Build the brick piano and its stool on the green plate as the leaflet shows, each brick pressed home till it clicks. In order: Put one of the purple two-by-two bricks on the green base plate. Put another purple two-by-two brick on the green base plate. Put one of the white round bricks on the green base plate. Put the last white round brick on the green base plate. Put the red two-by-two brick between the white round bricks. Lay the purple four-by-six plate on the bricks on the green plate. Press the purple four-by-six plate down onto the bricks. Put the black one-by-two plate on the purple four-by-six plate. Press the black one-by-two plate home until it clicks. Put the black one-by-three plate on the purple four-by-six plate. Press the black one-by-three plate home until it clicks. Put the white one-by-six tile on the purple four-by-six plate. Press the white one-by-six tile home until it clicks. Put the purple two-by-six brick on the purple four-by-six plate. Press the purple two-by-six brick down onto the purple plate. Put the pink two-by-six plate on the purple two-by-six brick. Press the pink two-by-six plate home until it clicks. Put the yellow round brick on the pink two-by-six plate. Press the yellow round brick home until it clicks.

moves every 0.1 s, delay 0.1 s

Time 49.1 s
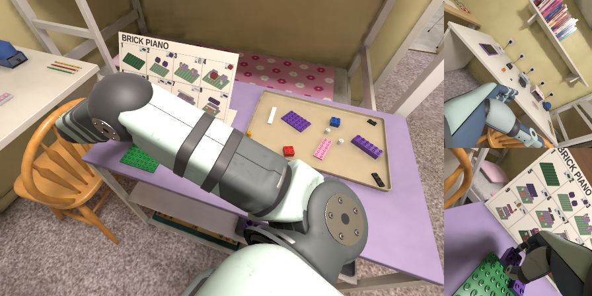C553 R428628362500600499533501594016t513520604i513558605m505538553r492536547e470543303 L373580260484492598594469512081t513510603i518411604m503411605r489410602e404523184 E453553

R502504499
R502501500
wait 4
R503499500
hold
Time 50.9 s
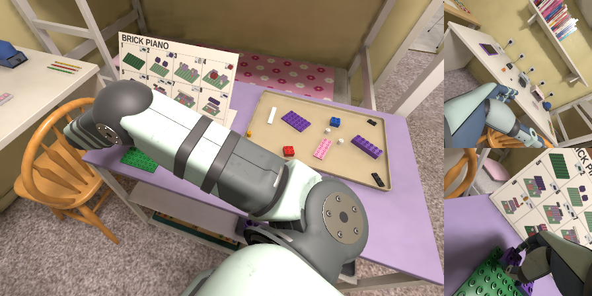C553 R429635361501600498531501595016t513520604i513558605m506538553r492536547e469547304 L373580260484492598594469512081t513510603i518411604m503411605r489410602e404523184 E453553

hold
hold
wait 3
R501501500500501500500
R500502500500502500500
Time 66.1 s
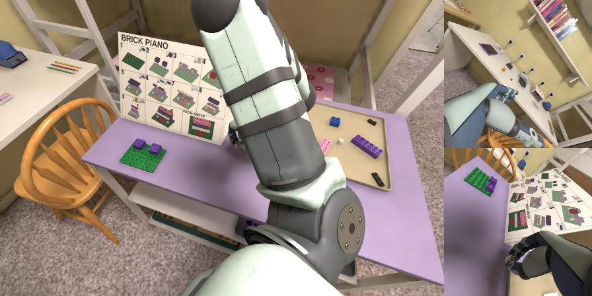C553 R506623350500600499437501578009t513528604i520549605m506549605r491536547e497520317 L373579260484492598594469513081t513510603i518411604m503411605r489410602e403523184 E453553

R443499495500492500500
R442499496500492501500e465504460
R442499498500493501500e481497465
R443498500500493501500e493492473
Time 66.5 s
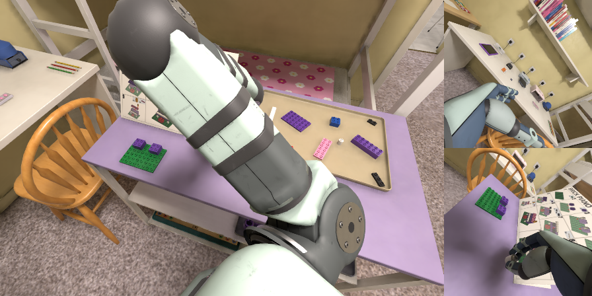C553 R482623349500600498429501570009t513528604i520549605m506549605r491536547e483522302 L373580260484492598594469512081t513510603i518411604m503411605r489410602e404523184 E453553

R443498502501493501500e499491482
R442498503501494500500e502493491
R442498503500494500500e504495500
R443498504500494501500e505499508
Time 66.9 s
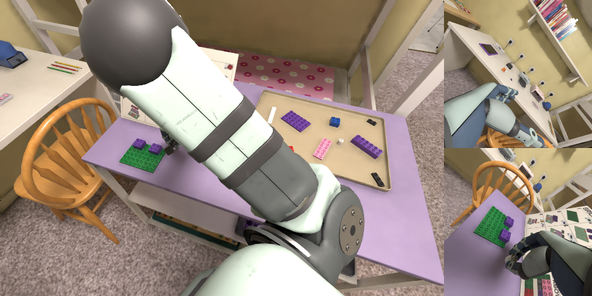C553 R457623349500600499422501563009t513528604i520549605m506549605r491536547e483519297 L373580260484492598594469512081t513510603i518411604m503411605r489410602e403524184 E453553

R444499504500495501500e505503515
R443499505500495501500e502508518
R447501505500496500500e494514515
R453505504501497500500
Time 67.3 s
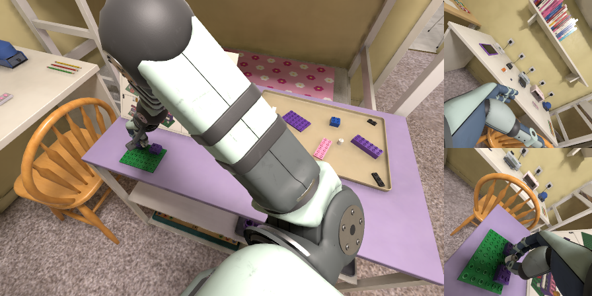C553 R433623351500600498418501557009t513528604i520549605m506549605r491536547e483522303 L373579260484492598594469512081t513510603i518411604m503411605r489410602e404523184 E453553

R466510502501498501500
R482515501
R494515501
R499510501
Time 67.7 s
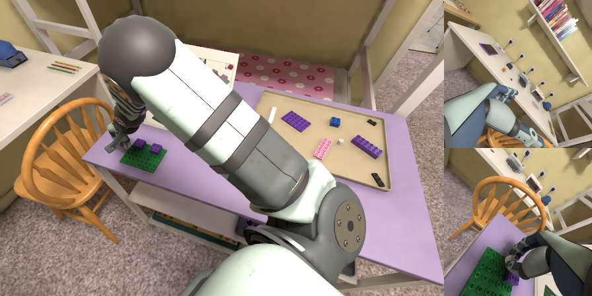C553 R423629352500600499417501556009t513528604i520549605m506549605r491536547e479529305 L373580260484492598594469512081t513510603i518411604m503411605r489410602e404524184 E453553

R501504500e501504507
Rt502509497
R502500500
hold
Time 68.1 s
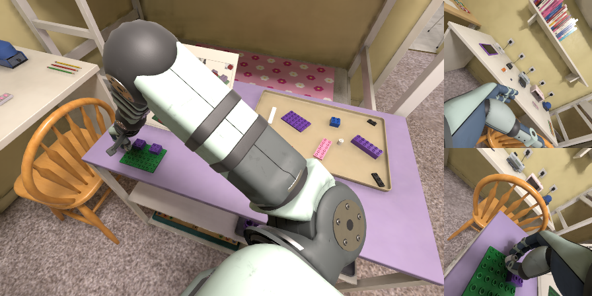C553 R423630352499600499417500556009t513528604i520549605m506549605r491536547e479530306 L373580260484492598594469512081t513510603i518411604m503411605r489410602e404524183 E453553

hold
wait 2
R502500501
hold
hold
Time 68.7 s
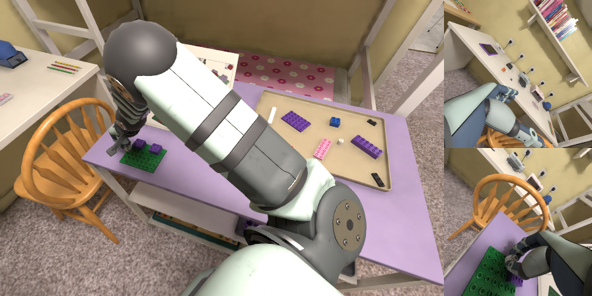C553 R423631352499600499417500556009t513528604i520549605m506549605r491536547e479530307 L373580260484492598594469512081t513510603i518411604m503411605r489410602e404524184 E453553

hold
R503502501498499501500
R505506501497499502500
R504511502497500502500
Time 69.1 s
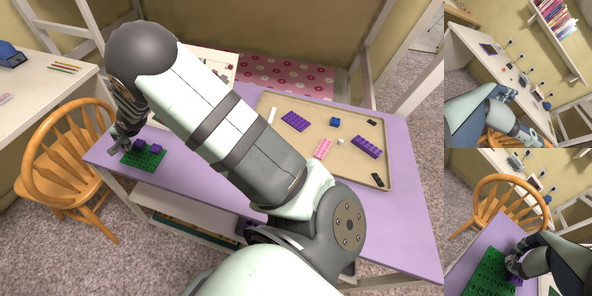C553 R423631352499600497417500555009t514528604i520549605m506549605r491536547e480530309 L373580260484492598594469512081t513510603i518411604m503411605r489410602e404524184 E453553

R502513501
R501509500
R501502499
hold
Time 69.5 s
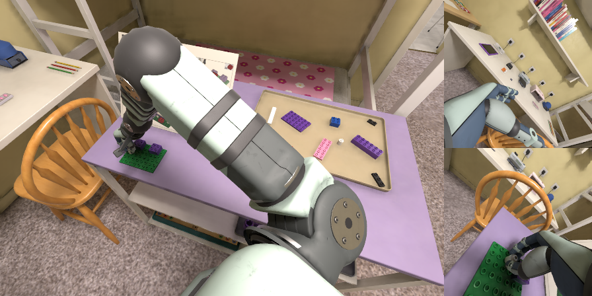C553 R424635352497600495417501555009t514528604i520549605m506549605r491536547e479533310 L373580260484492598594469512081t513510603i518411604m503411605r489410602e404524183 E453553

hold
hold
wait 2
R501501499
R500503499
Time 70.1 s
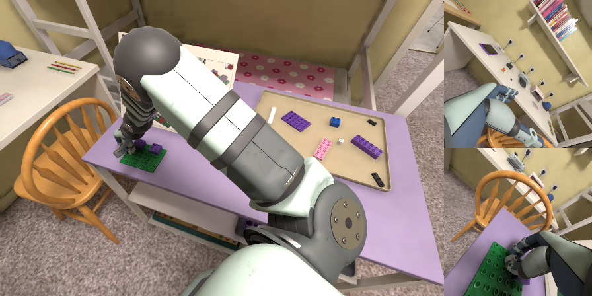C553 R424636352497600495417500555009t514528604i520549605m506549605r491536547e479533310 L373580260484492598594469512081t513510603i518411604m503411605r489410602e404524183 E453553

R500503499t500509498m499497499
R501502500
R501501500
R501501500
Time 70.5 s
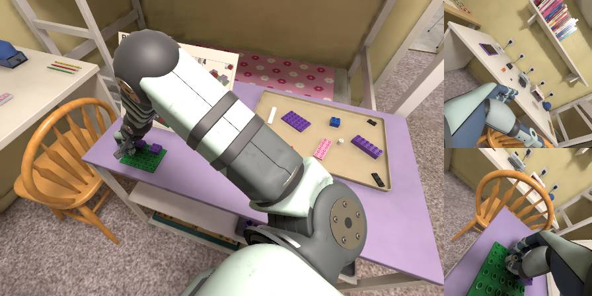C553 R423637352497600495417500555009t513528604i520549605m505549605r491536547e479534311 L373580260484492598594469512081t513510603i518411604m503411605r489410602e404524184 E453553

hold
hold
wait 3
R501501500
R501503500
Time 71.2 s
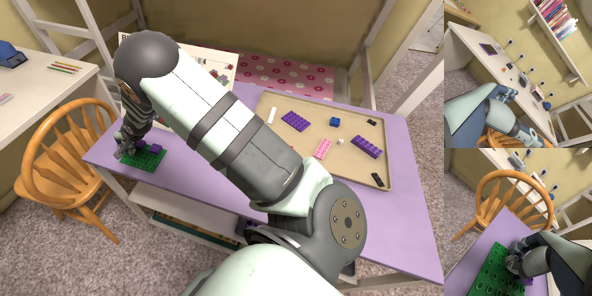C553 R423637352497600495417500555009t513528604i520549605m505549605r491536547e479534311 L373580260484492598594469512081t513510603i518411604m503411605r489410602e404524184 E453553

R501504500
R501505500
R501505500
R502505500
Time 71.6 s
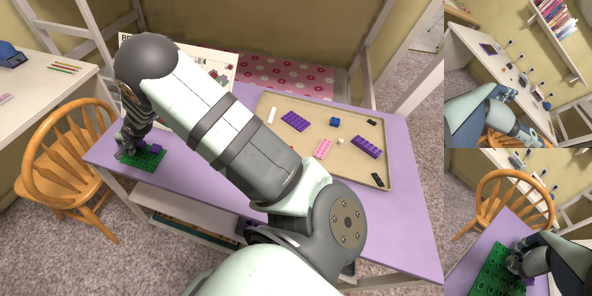C553 R423638352497600495417500555009t513528604i520549605m505549605r491536547e478535311 L373580260484492598594469512081t513510603i518411604m503411605r489410602e403524184 E453553

hold
hold
R501502501
R501500500
hold
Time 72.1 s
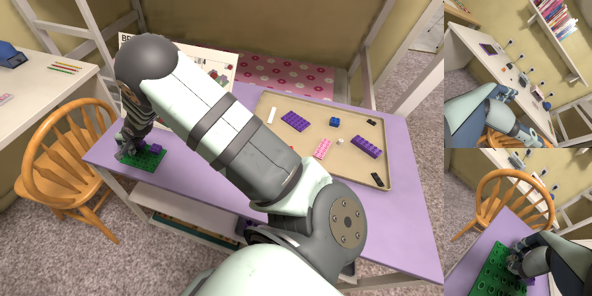C553 R423638352497600495417500555009t513528604i520549605m505549605r491536547e478535311 L373580260484492598594469512081t513510603i518411604m503411605r489410602e403524184 E453553

R502500500
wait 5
Rt500504499i500497499m500498500
Rt500499500i500499500m500499500
R501500500i500501500m500501500
Rt500499500
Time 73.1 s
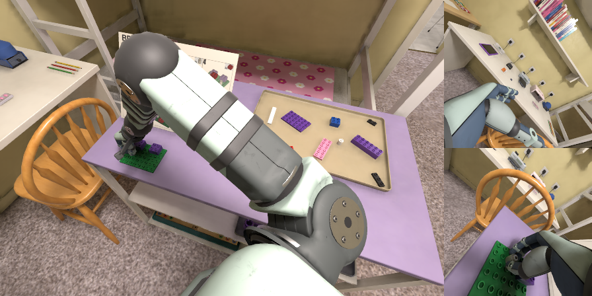C553 R423638352497600495417501555012t513526605i520550606m505550605r491536547e478535311 L373580260484492598594469512081t513510603i518411604m503411605r489410602e404524184 E453553

Ri500501500m500502500
Rt500499500i500502500m500502500
Rt500495500i500506500m500505500
R501499500t500492500i500508500m500508500r500499504
Rt500494500r501497505
Rt500497500r501498506
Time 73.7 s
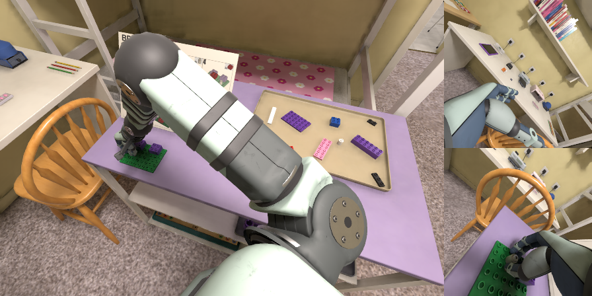C553 R423638352497600495417501555024t513521605i520557606m505557605r491535548e478535311 L373580260484492598594469512081t513510603i518411604m503411605r489410602e404524183 E453553

Rm501501500r500499505
Rr500500504
hold
hold
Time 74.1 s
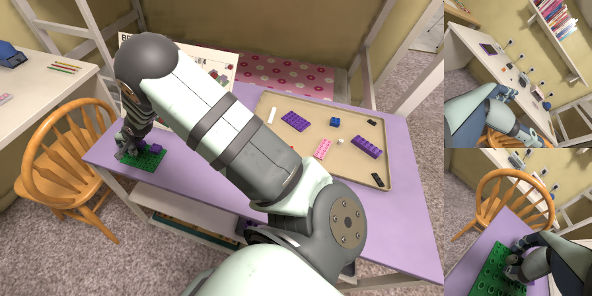C553 R423638352497600495417500555027t512519605i520559606m506559605r492534555e478535311 L373580260484492598594469512081t513510603i518411604m503411605r489410602e404524183 E453553

R501497500
R501494500
R502488500
R502480499
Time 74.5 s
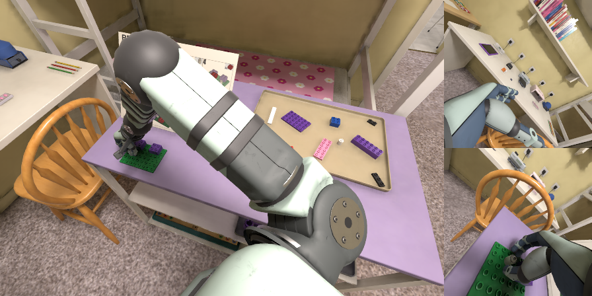C553 R423636352497600495417501555027t512519605i520559606m506559605r492534555e479534311 L373580260484492598594469512081t513510603i518411604m503411605r489410602e404524183 E453553

R502469499500501500500
R503457499500502500500
R507448500500503500500
R512445500500503500500
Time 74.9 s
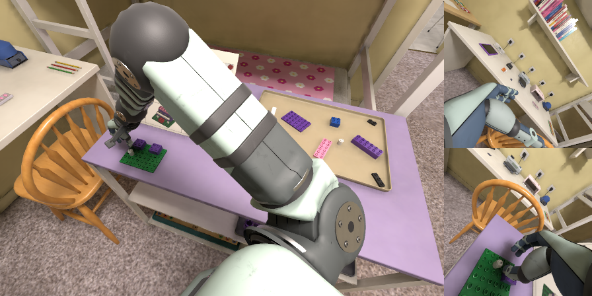C553 R424619352497600496418500558027t512519605i520559606m506559605r492534555e484522305 L373580260484492598594469512081t513510603i518411604m503411605r489410602e404524183 E453553

R524453501500504500500
R540470502500504500500
R553486504500504499500
R558496505500504499500
